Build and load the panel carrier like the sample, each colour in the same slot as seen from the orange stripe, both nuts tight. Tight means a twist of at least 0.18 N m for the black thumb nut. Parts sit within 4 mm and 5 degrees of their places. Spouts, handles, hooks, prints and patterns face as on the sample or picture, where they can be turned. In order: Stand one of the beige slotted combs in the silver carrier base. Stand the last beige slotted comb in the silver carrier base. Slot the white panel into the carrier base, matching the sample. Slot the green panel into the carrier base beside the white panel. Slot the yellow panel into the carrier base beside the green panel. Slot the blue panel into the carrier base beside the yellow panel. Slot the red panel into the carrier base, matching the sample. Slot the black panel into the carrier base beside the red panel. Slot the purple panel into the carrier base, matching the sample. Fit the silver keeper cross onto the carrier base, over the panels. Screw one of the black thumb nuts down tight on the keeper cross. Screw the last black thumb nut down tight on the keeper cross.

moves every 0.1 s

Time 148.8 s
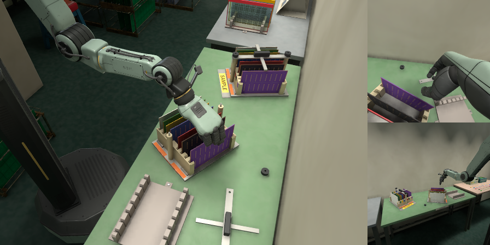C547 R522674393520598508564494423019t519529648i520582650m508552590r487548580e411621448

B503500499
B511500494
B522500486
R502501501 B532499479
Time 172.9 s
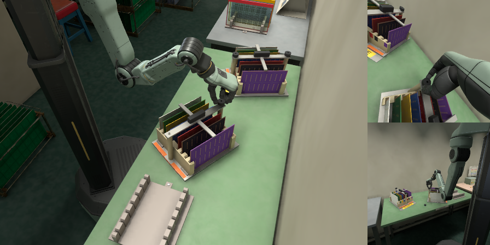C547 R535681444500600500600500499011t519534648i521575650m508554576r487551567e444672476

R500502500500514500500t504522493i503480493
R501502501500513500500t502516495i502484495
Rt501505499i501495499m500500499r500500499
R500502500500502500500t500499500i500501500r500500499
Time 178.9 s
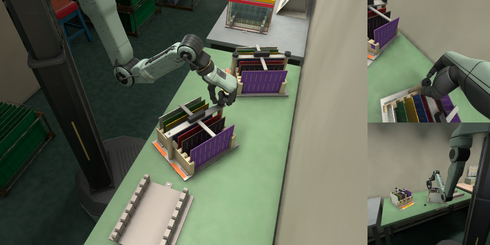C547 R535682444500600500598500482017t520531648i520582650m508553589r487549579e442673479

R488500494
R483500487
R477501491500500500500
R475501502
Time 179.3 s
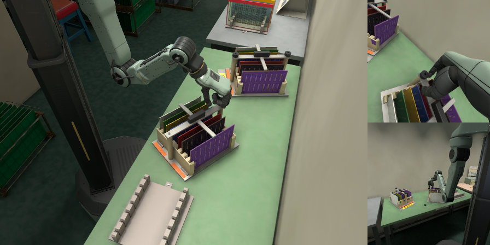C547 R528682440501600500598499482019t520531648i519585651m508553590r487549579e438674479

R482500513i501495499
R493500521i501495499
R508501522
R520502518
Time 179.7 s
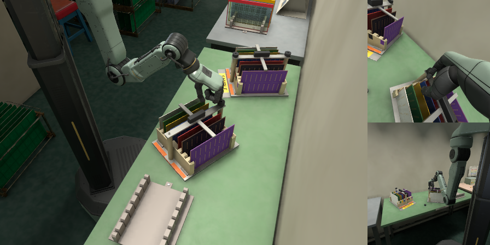C547 R524682447501600500598499482014t520531648i521575649m508553590r487549579e433675483

R525501509i499505500
R524501498i499508501
R516500487i498509501
R506500480i499507501
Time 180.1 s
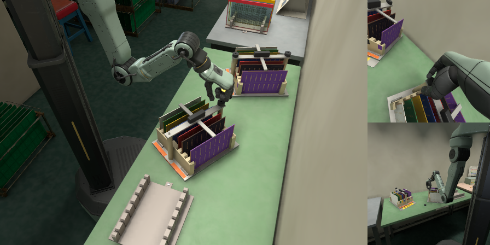C547 R533682448500600500598500483016t520531648i521580649m508553590r487549579e440674481

R494500479i499505501
R485500482i499501501
R478500491
R476500502i500496500
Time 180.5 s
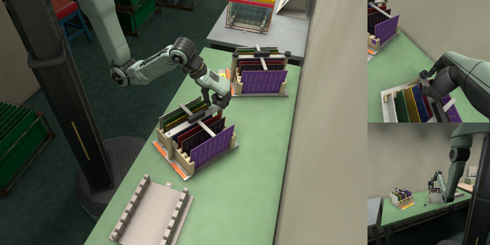C547 R527682440500600500598500482020t520531648i519587651m508553590r487549579e437674479

R483500513i500495499
R494500520i501494499
R508500522
R520501519
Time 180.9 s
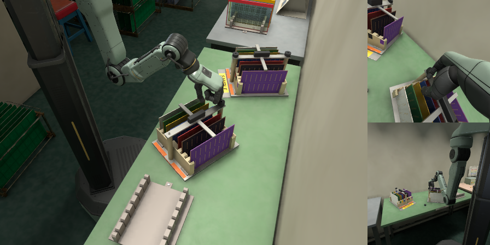C547 R524682447501600500598499482015t520531648i521577649m508553590r487549579e433675483

R526501510i499504501
R526501498i499507502
R517500486i498507501
R506499480i499506501
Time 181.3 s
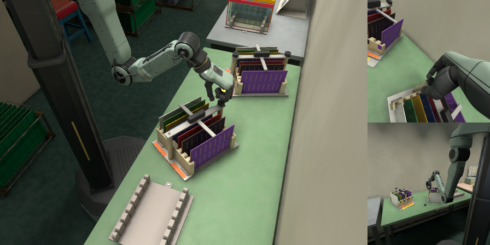C547 R533682448500600500598500483017t520531648i520581650m508553590r487549579e440674480

R494499479i499504500
R485500482
R478500492i500497499
R477500502
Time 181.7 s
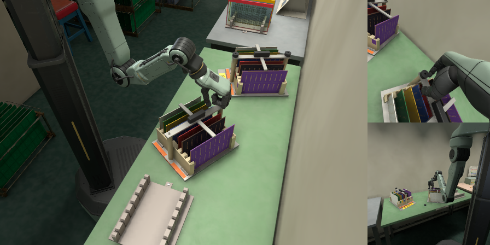C547 R527682440500600500598500482020t520531648i519588651m508553590r487549579e437674479

R483500513i500494499
R493500521i500495500
R508500523i500496500
R520501519
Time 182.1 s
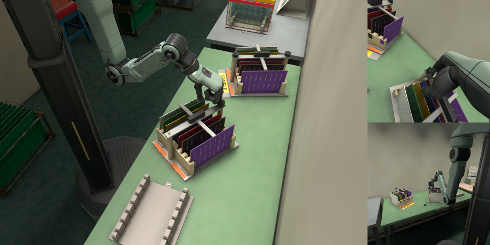C547 R524682447501600500598499482014t520531648i521576649m508553590r487549579e433675483

R526502509i499504501
R526501498i499507501
R521500486i498512502
R514500480i498510501
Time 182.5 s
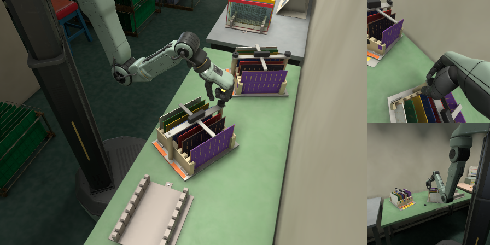C547 R533682448500600500599500483016t520531648i521579650m508553590r487549579e440673480

R507500485i498508501
R502500495i500501500
Ri501497500
hold
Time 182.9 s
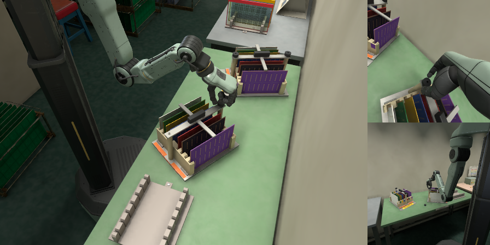C547 R535682444500600500598500482018t520531648i520584650m508553590r487549579e442673479

Ri500498500
hold
Rt500503500i500496500
Rt500504500i501494500
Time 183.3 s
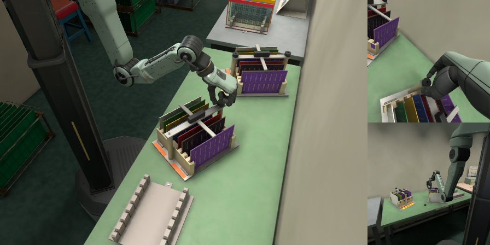C547 R535682444500600500598500482017t520531649i520581650m508553590r487549579e442673479

Rt500499500i501494500
Ri501494500
Ri500494500
Rt500506499i500495498m500500499
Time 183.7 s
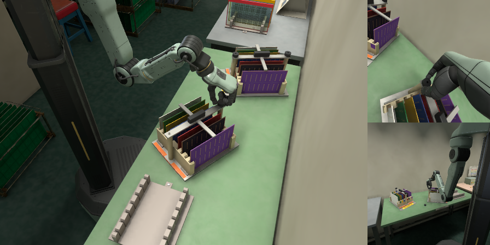C547 R535682444500600500598500482015t520530649i521575651m508553590r487549579e442673479

Rt500513497i501490496m500500496r500500497
Rt501517496i502486495
Rm500500496r500500496
Rt501514497m500500496r500500497
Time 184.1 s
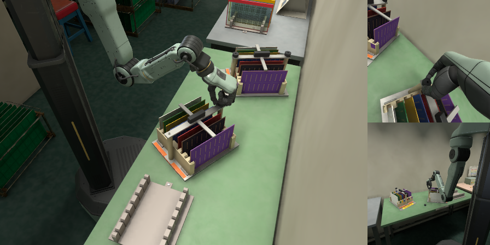C547 R535682444500600500598500482011t520533648i521574650m508553585r487549576e442673479

Rm500500496r500500497
Rm500500496r500500497
hold
Rm500500496r500501497
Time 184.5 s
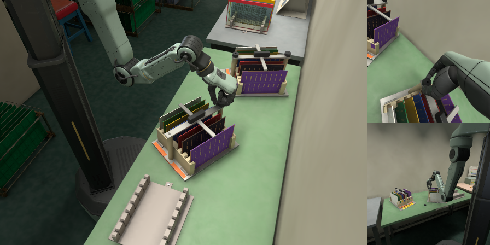C547 R535682444500600500598500482011t520533648i521574650m509553581r487549572e442673479

hold
Rm500500497r500501497
Rm500501498
Rr500501498
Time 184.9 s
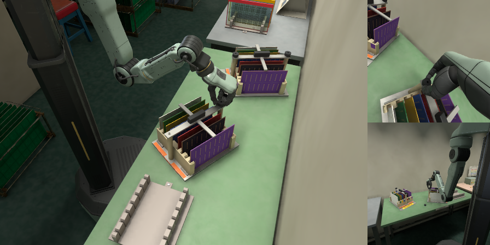C547 R535682444500600500598500482012t520533648i521574650m509554576r487550568e442673479

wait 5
Rt501508498i501492498m500500501r500500501
Rt500496500i500504500m500500503r500499502
Rt498495500i502504500r500499503
Rt492498500i508502500m500500503r500499503
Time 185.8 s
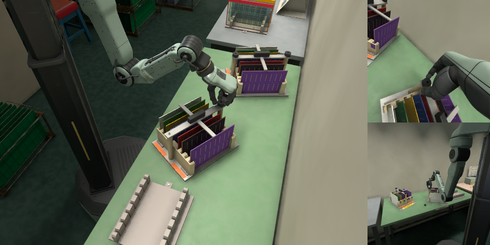C547 R535682444500600500598500482017t518529648i522578650m509554579r487550570e442673479

Rt486503500i514497500m500500503r500500503
Rt484508500i515493500
Rt489509500i509492500m500500502r500500502
Rt499511500i500490499
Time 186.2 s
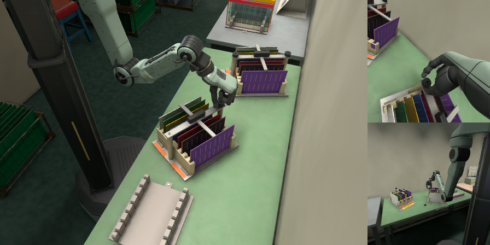C547 R535682444500600500598500482006t501537649i539570650m509554582r487550573e442673479

Rt509513499i494486496m500500501
Rt513515498i492485495m500500501r500500501
Rt514509499i493488496
Rt514509499i493489496m500500501
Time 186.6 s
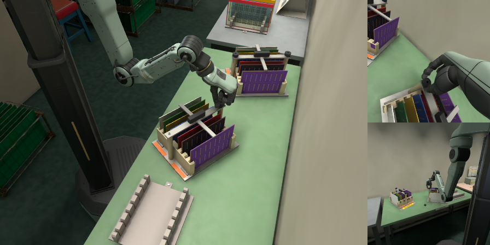C547 R535682444500600500598500482001t505540649i536567650m509554583r487550574e442673479

Ri493489495
Rt515510497i493489494
Rt516510497i492489494
Rt517511496
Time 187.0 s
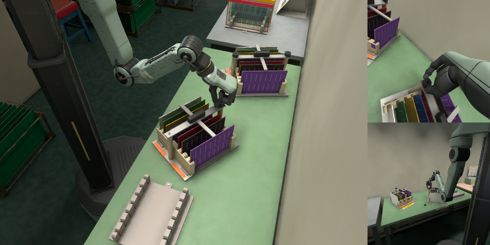C547 R535683444500600500598500483006t507537648i529571650m509554584r487550574e442673479

Rt517513497i494487495m500500501r500500501
Rt517515496i496487495
Ri497486495
Rt509498500i496503500
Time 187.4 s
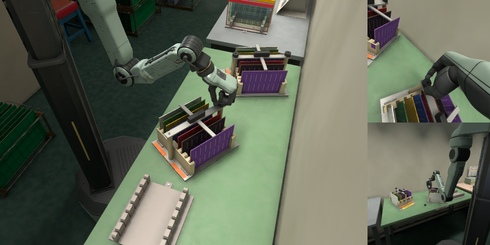C547 R535682444500600500599500483010t512534648i523573650m509554584r487550575e442673479

Rt508495500i498506500
Rt505495500
Rt497498500i505502500
Rt489502500i511498500
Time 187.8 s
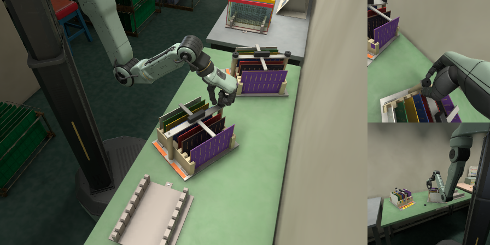C547 R535682444500600500598500482018t516529648i525578650m509554584r487550575e442673479

Rt484507500i514494500
Rt486509500i512492500
Rt495509500i505491499
Rt505512499i496488497
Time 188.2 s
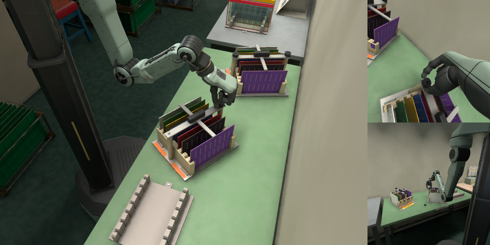C547 R535682444500600500598500482003t502539648i538568650m509554584r487550575e442673479

Rt512515498i492485495
Rt514509500
Ri493489496
Rt514508499
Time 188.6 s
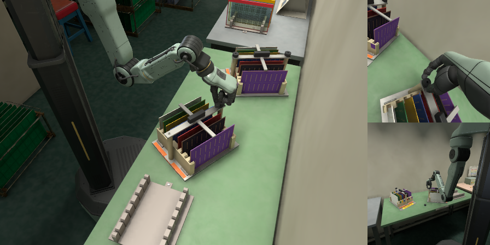C547 R535682444500600500598500482001t505541649i535567650m509554584r487550575e442673479

Rt514509498i492489495
R500500500t516509497i493489494
Rt517510497i493489495
Rt518512497i494489495
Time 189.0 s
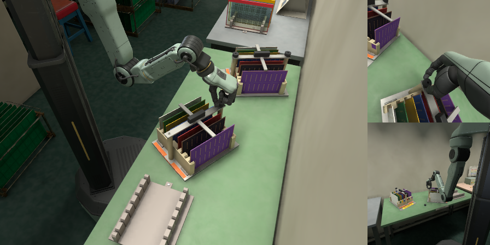C547 R535682444500600500599500483005t506537647i529570650m509554584r487550575e442673479

Rt518513497i494488495
Rt518514496
Rt514514496
Rt513508498i499493497
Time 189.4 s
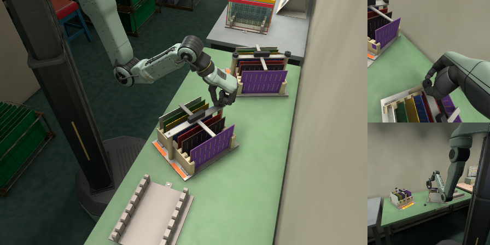C547 R536683444500600500599500484009t507535647i524571650m509554584r487550575e442673479

Rt512498501i498503500
Rt512494501i498508500
hold
hold
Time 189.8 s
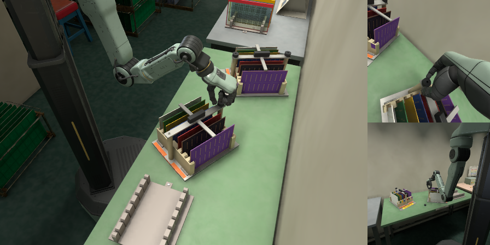C547 R535682443500600500598500482018t519529648i522579649m509554584r487550575e442673479

hold
hold
hold
Rt500501500i499501500m500499503r500499503
Rt500502501i498502501m499499505r500498505
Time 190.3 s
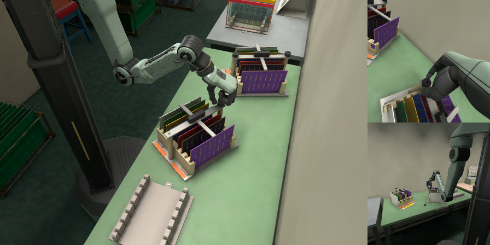C547 R535682444500600500598500482019t519529648i521580649m509554585r487550576e442673479

Rt500499501i498505501m499500503r500499504
R500499500t500497500i499505500m500500502
R500497500t500497500
R500492500m500499501
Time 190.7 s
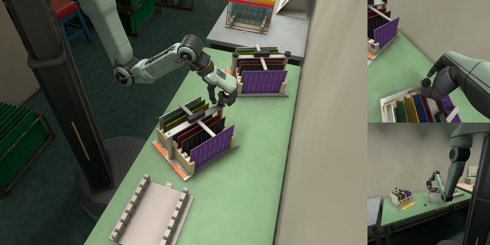C547 R535682444500600500598500482023t519527648i520585650m508553589r487548580e442673478

R500486500
R498478505
R494471512i500501500
R492477515500495500500t500499500
